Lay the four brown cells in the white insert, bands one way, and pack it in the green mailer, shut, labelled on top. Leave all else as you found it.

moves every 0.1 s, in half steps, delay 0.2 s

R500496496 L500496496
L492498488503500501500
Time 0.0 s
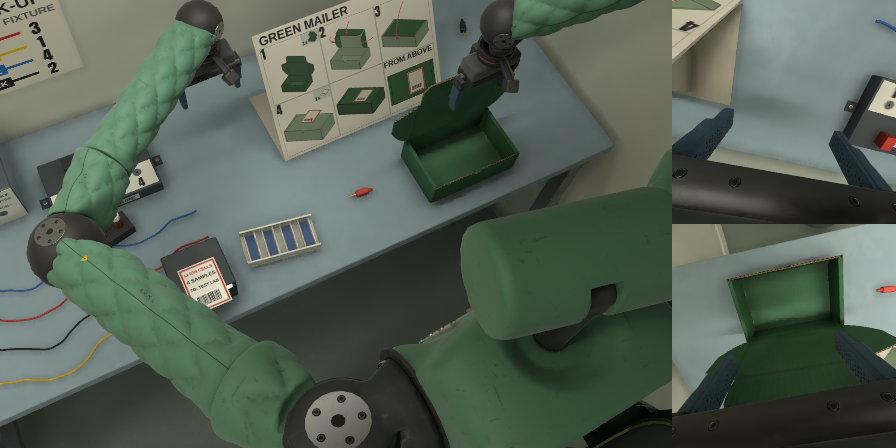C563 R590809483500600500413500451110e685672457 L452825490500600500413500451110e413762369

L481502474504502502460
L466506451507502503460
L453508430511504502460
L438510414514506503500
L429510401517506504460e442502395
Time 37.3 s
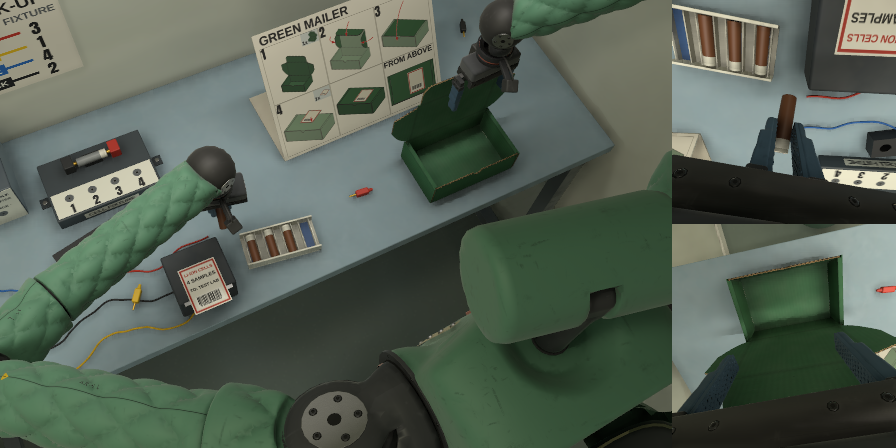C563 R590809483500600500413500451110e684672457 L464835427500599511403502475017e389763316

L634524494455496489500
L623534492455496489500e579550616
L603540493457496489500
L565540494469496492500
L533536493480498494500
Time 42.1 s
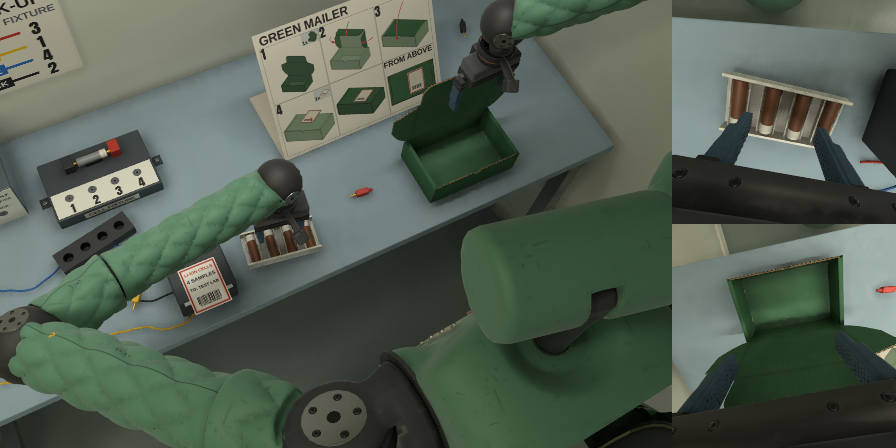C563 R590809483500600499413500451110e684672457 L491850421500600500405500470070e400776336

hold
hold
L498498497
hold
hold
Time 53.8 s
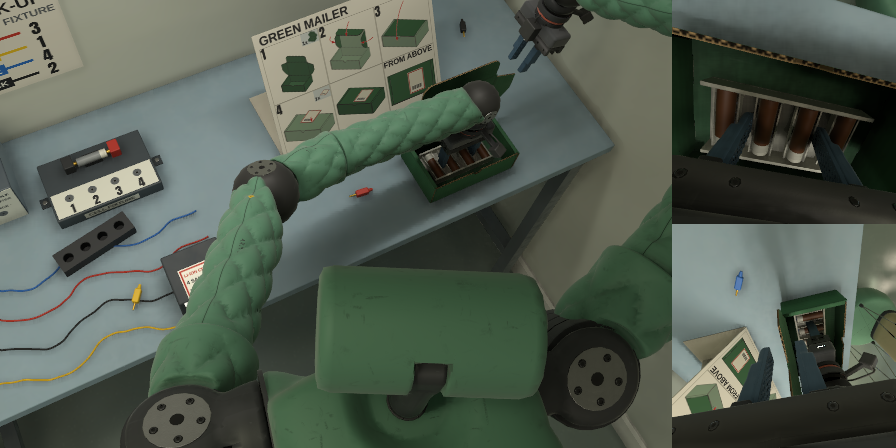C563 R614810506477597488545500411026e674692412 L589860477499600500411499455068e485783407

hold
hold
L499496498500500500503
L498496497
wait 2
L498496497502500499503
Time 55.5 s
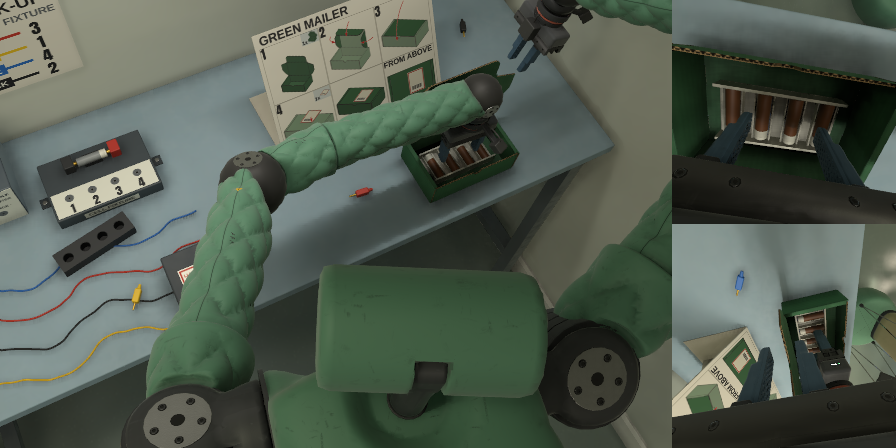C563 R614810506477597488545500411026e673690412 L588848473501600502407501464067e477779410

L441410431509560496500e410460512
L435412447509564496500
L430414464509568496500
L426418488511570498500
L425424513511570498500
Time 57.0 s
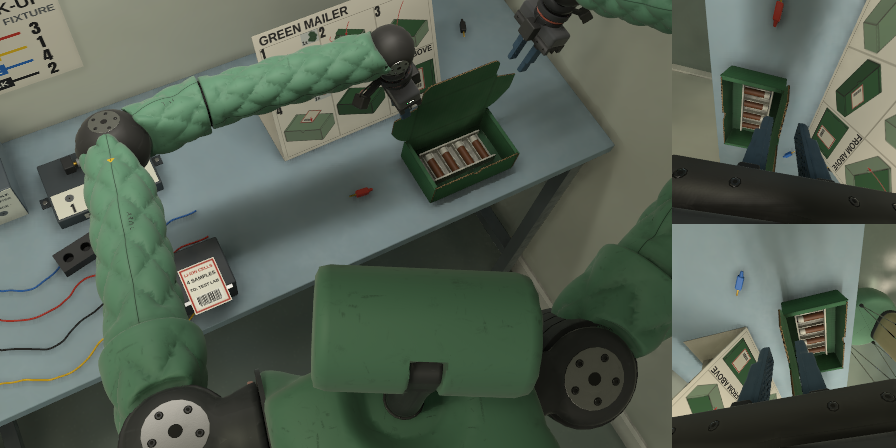C563 R614810506477597488545500411026e673690412 L551810474522597511455500589026e425755411

hold
hold
hold
L501498497
hold
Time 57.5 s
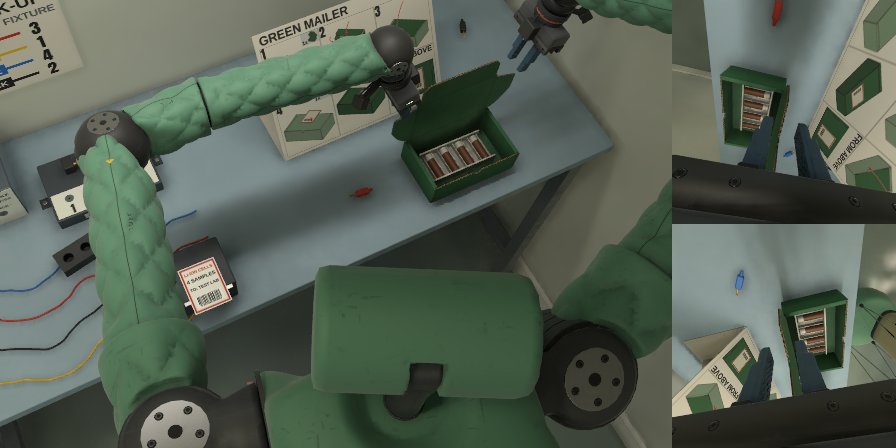C563 R614810506477597488545500411026e673690412 L551810474523597512455500589026e425755411

hold
hold
R494510494502500499500 L502512499
R491526494 L506528501
R488538493 L508538502
R488540493 L508538502e525520503
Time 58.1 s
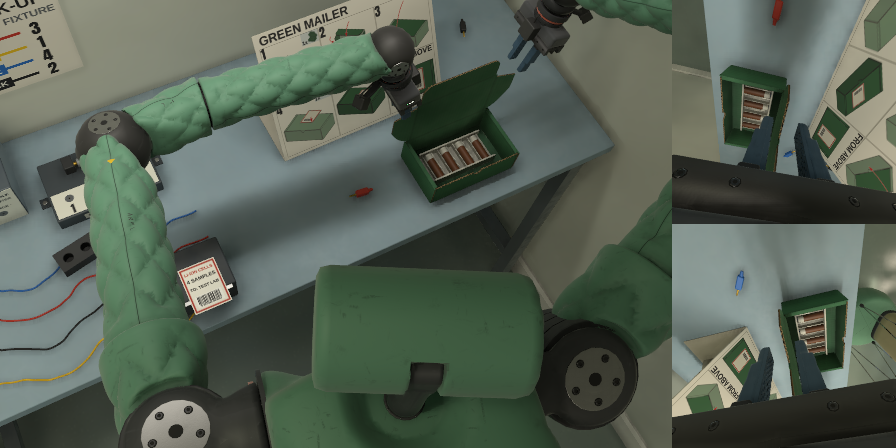C563 R613811506477597489545500411026e673690412 L551811474523597512455500589026e425756411

R490534492 L506532501
R493522493502498499474 L503522501500500500474
R496510493 L502512499
R497502495500500500500 L501506497
hold
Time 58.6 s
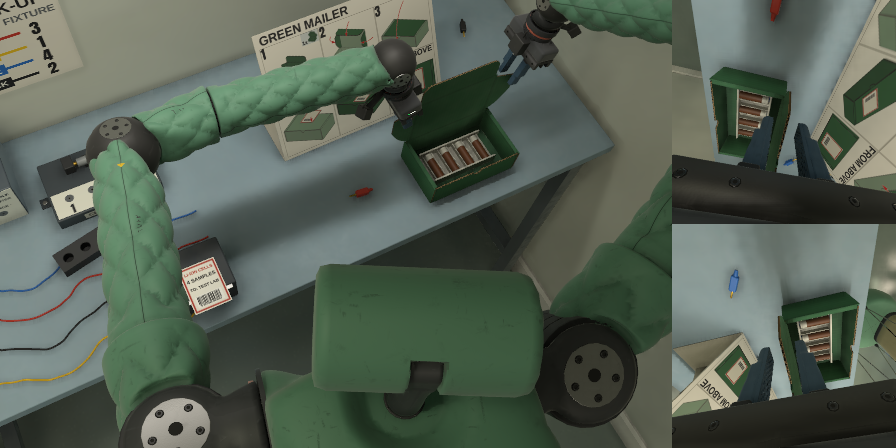C563 R611821505477597489546500411025e671694416 L554821475523597511455500589018e428760410

hold
R498498497
hold
hold
R500498493500510500500 L501502494502490499500
R501498487501522502500 L503502491503478501500
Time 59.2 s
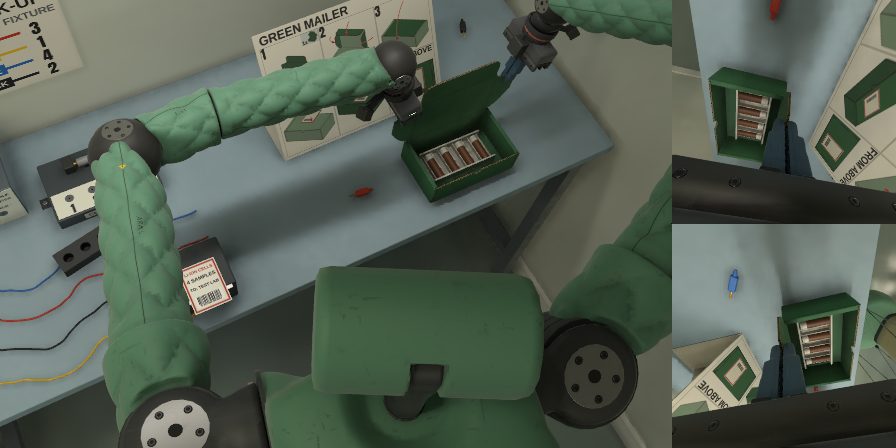C563 R611821505477597489546500411002e670695416 L554821475523597512455500589002e429760410

R503498482504538502500e506496494 L507502486503462501500
R504498476505552504500e508490490 L511502481506448501500
R503500472506564506500e510484486 L515502479507434500500
R502500470504572507500e506478487 L519504478507428500500
R499500469505574508500e494470494 L520504480509428499500
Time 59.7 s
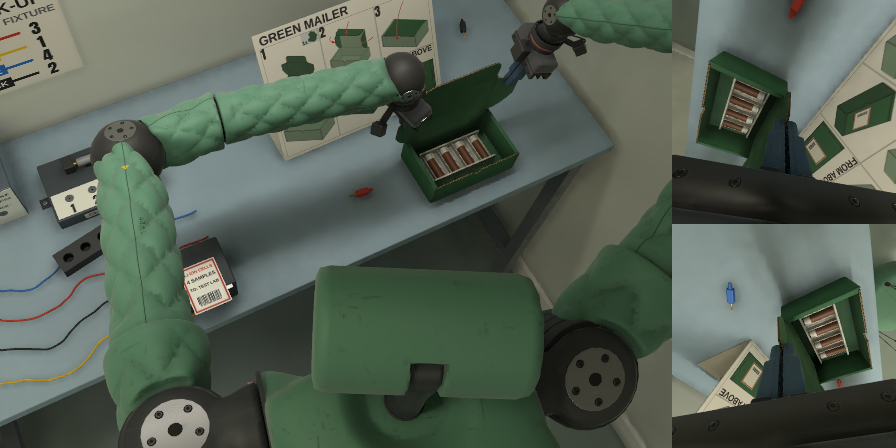C563 R612822502473596499516504401002e674691412 L555821473517596522430496571002e429761410

R497502469506572510500e478458502 L521504481509428499500
R494504468506574513500e449442521 L522506483512424500500
R490504466507578515500e415426538 L525508484515420497500
R488506467506578517500e389426553 L528508484519422497500
R488508467509570521500e379444556 L526510485523430495500
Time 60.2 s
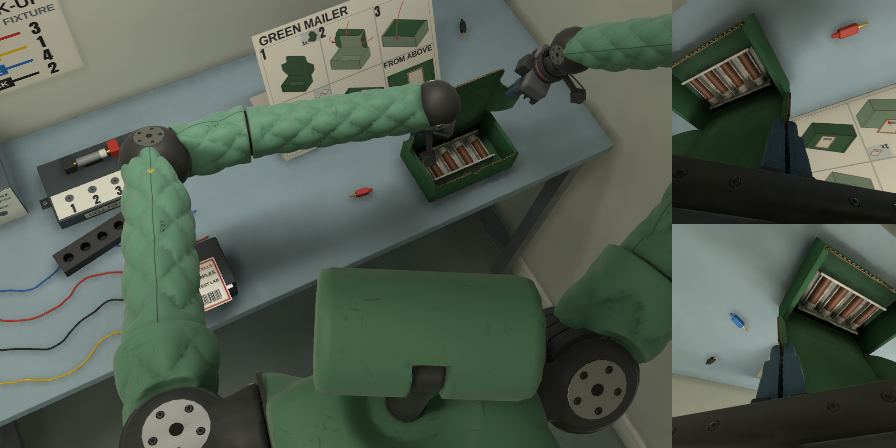C563 R612823495471593524451508413002e671676408 L561822469497593537401493511002e439766412

R492510469511556521500e417480544 L522512483527444497500
R497512469516544521500e466512529 L521514481529456500500
R504516469520528520500e524540511 L521516477529470505500
R509516470525516520500e553558501 L520520475531482508500
R509520470530508521500e578580492 L516524473535492513500
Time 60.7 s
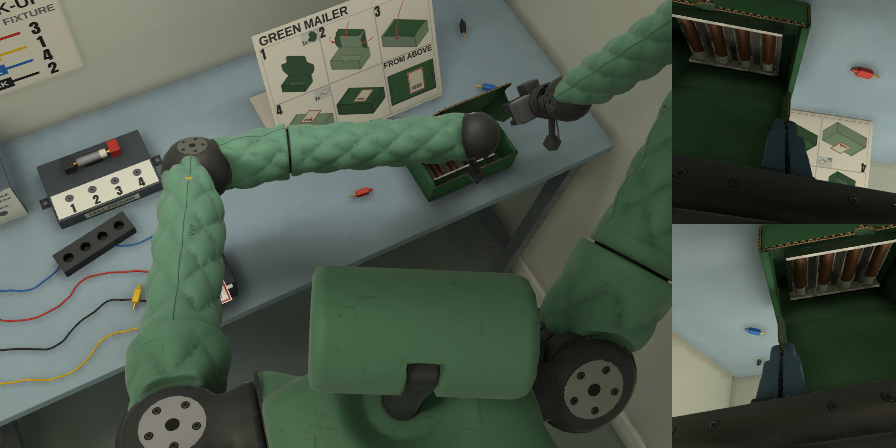C563 R611825488474582551413502451002e646660418 L567825465475583551409499458002e456774412

R509524473534502519500 L513526472536498515500
R505520478530500517500 L506524477530500514500
R502514484522500512520 L504518483524500511500
R498506489513500506500 L500510488514500507500
L497506492507500503500
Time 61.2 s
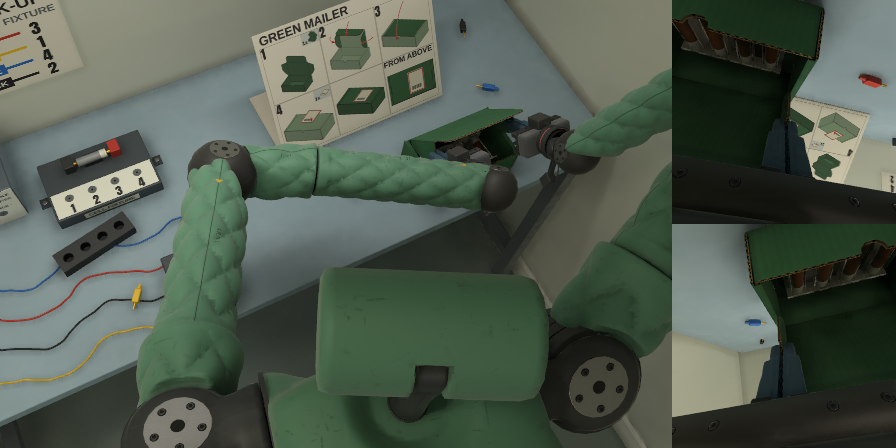C563 R614832482464560571410499456002e664677414 L571831460464560571411501454002e466775411

R496492493 L498504494506498501500
R501490490 L498506494508498502500
R509482477 L502508492510500505500
R517472468 L503512491514500507500
R529470467 L504516488520500509500e537502498
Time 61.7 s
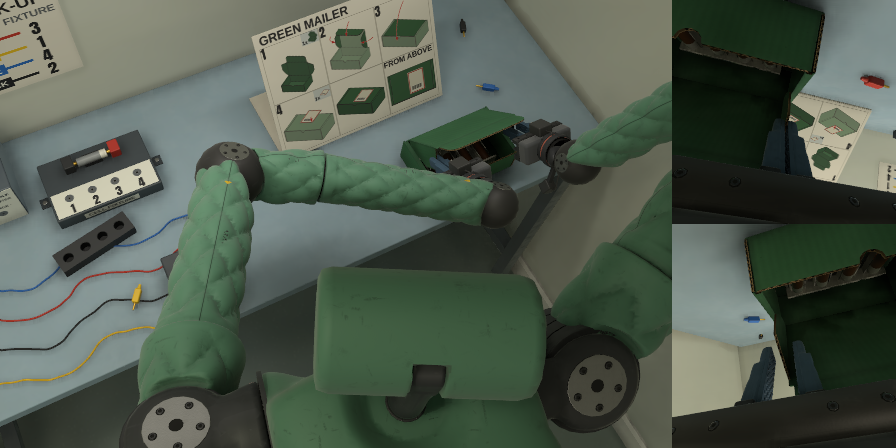C563 R615832480464557574410500456022e669681413 L571834459461552576411501454002e469776411

R539472475 L504520488524500511500
R547476489 L504520488524500511500
R551478498e536498463 L501520490524500511500
R542484502e525506477 L500516493520500509500
R527488502e519510485 L500510496516500506520
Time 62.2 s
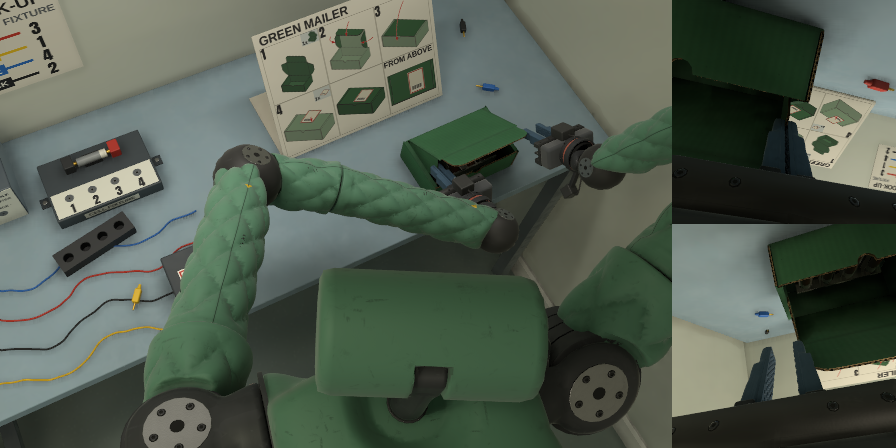C563 R624825475463557573410500456022e676676403 L572839457456532584411501454002e477777411

R512492500e513514494 L500504496
Re507516500 L498502497
hold
hold
L500498496
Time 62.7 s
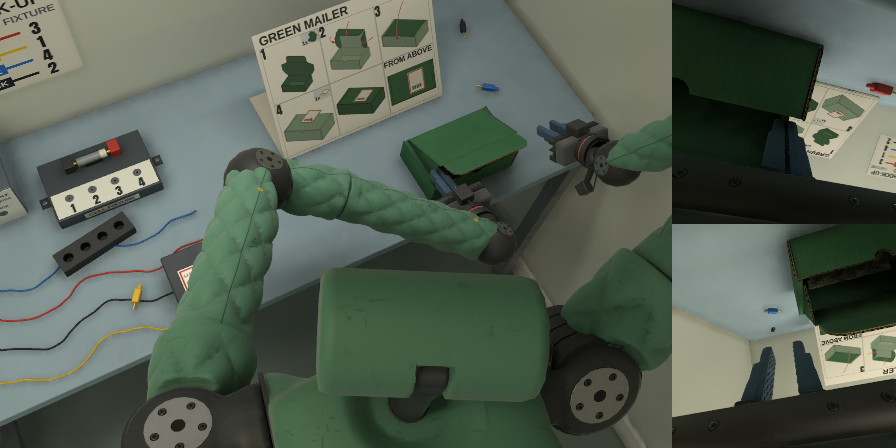C563 R630824476463557573410500456022e680674398 L572841457455523586411501454002e481778410

hold
hold
hold
R499478498498494497478 L506492480498504501500
R497460495495486492500 L511488462495510503500
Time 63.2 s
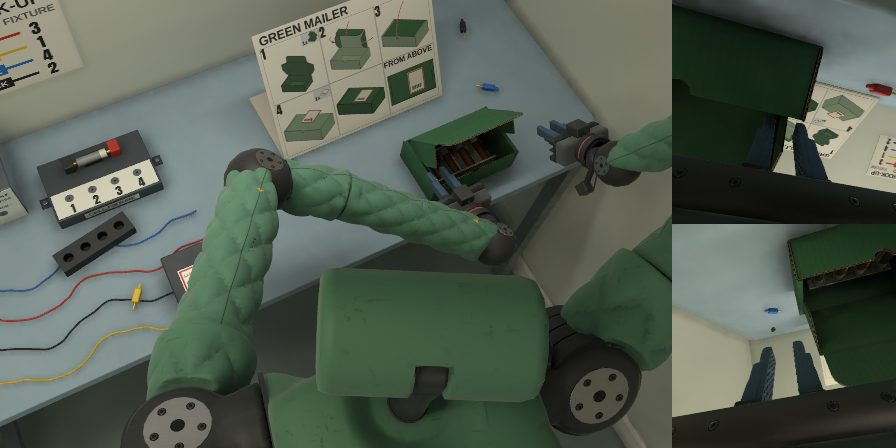C563 R630824476464557573410500456022e680674398 L572841456455523586411501454022e481778410

R481444481492472484500 L502486451484526505500e475474513
R463442464487460475500e472438487 L482488454470544510500e434448526
R445450455483452470500e467440493 L458486472461558513500e393420533
R435466451482450469500e470458498 L444488491458566515528e370404531
R437478457483454470500e469472508 L443486515459564514500e370396524
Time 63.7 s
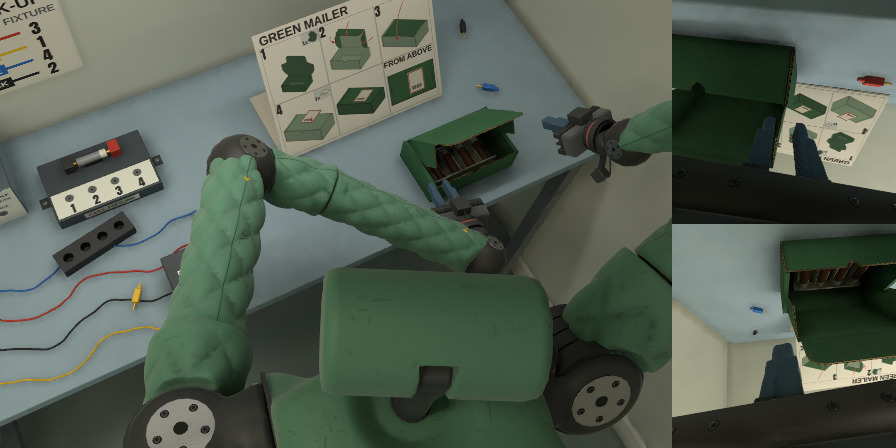C563 R626813472457567560423507437000e675661394 L572839447475534590403491476022e473772412

R448484467485458474500e450472525 L453484530463558512500e387396513
R457486473486464478500e409460551 L463482538466550510500e401412504
R465490479489470483500e375454571 L473484539472542508500e414452491
R469492485490474485500e361456575 L479484542477536508500e431472489
R470492486491476487500e386472559 L478484543478532507500e453458494
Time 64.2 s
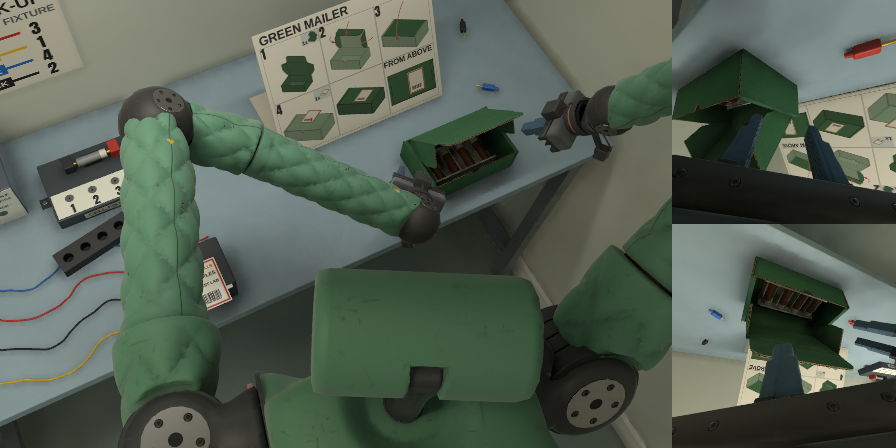C563 R613808463457584533454511412000e664648395 L560836452513562577407481531050e443747417

R471490488491478487500e428486539 L479484542480530506500e471440500
R477490491491478487500e461498525 L484484541483528506500e488434503
R482490495494480487500e475504521 L491486541484526505500e503436505
R487490499495482489500e480508520 L495488544484524505500
R484488501494482490500e482508521 L492490543484524505500
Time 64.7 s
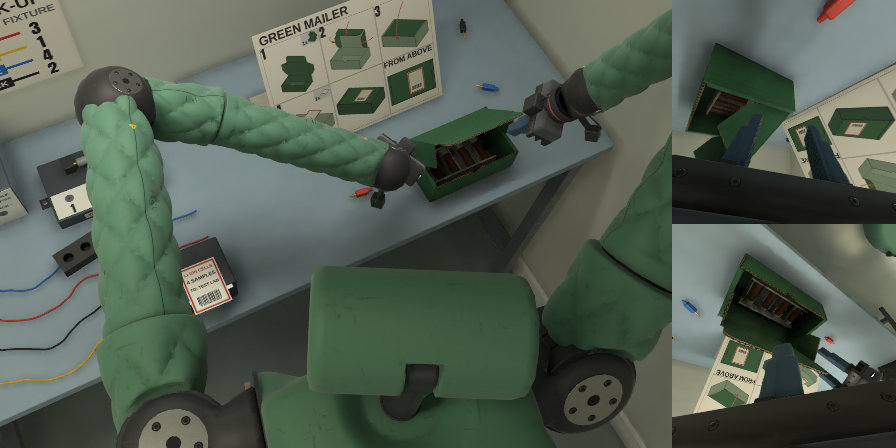C563 R605807461463591518475509404000e645640402 L555834464528576559421484559050e430734416

R481490500492482488500e485512521 L489488543484522505500e526444507
R479488501493480485500e487514520 L489488545484522505500e525460505
R478486507492476484500e491518523 L493492548483524504500e525486505
R479484511491472482500e490522525 L496496553483526506500e523516506
R479484516490470480500e491526530 L500498555483526506500e526536507
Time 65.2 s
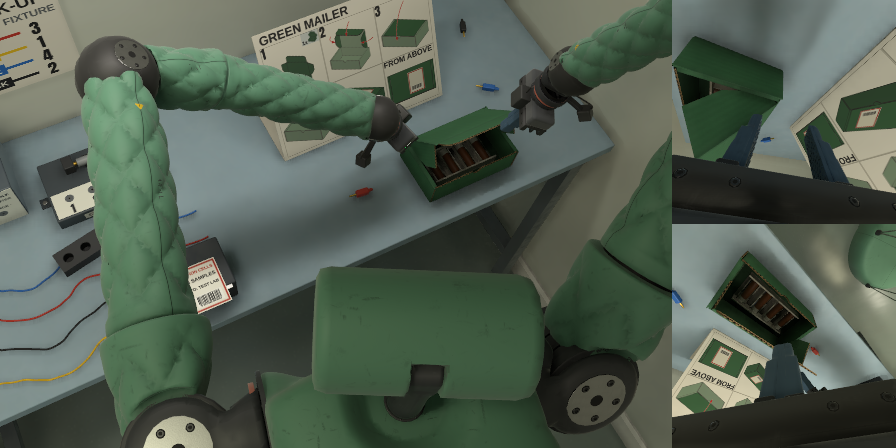C563 R601805462470595507492505400000e643639403 L554832476535584541435490576050e433718417

R477486524488464477500e489536538 L505506544484524505500e529550508
R474486533484454472500e485548550 L508512535486522504500e528562506
R477500534483452470500e482562561 L505510516492514503500e519556504
R478512528484456472500e481572567 L499502503497506499500e511536502
R480524513489466479500e488572560 L498496497500502500500
